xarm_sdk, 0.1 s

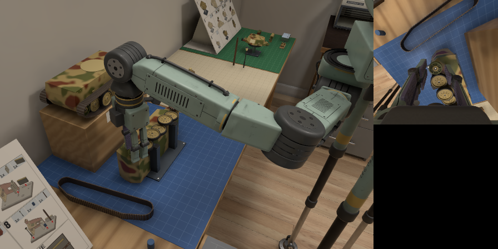R 723 276 132, 0 0 -100, 81 -58 0, 41. Base. Camera 470 790 667, 17 -76 -63, -97 -26 4
arm.set_servo_cartesian([723.3, 275.7, 132.0, 179.9, -0.2, 54.4])
arm.set_gripper_position(291)
base.move(0.0, 0.0, 0.0)

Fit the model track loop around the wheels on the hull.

arm.set_servo_cartesian([733.0, 287.9, 141.5, 179.9, -0.2, 51.3])
arm.set_gripper_position(538)
base.move(-0.3, 0.0, 0.0)
